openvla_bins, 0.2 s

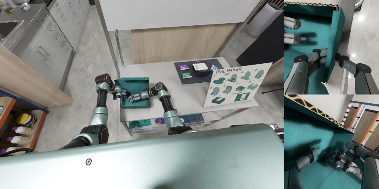R -70 37 786, -83 31 47, -49 0 -87, 63, tips 0 -41 145, 12 40 147, -12 40 146. L -152 17 811, 33 43 84, -94 26 23, 11, tips 0 14 144, 12 -13 145, -12 -15 145. Base. Head -7 60. Camera 754, 0 -49 -87

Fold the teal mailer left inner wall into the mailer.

128 129 131 128 128 128 129 128 128 128 128 128 128 128 128 128 128 128 128 128 128 128 0 128 128 128 128 128 128 128 128 128 128 128 128 128 128
